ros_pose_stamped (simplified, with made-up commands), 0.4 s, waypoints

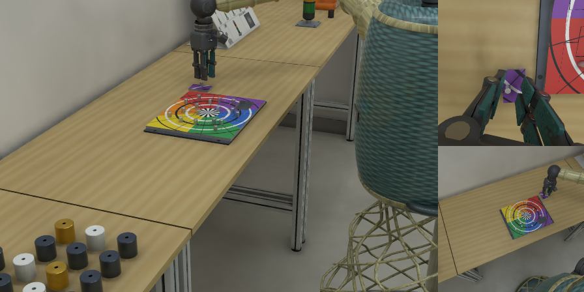R 618 -564 60, 0 2 -100, 60 80 1, 27. Base. Camera 484 1478 747, 4 -90 -43, -100 -4 -1
pose: {position: {x: 0.6181, y: -0.5639, z: 0.0596}, orientation: {x: -0.318, y: -0.948, z: -0.007, w: 0.003}}
gripper: {position: 0.0270}
base: {forward: 0.0000, left: 0.0000, turn_left: 0.000}

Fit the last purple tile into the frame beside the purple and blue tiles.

pose: {position: {x: 0.6176, y: -0.5659, z: 0.0285}, orientation: {x: -0.318, y: -0.948, z: -0.006, w: 0.000}}
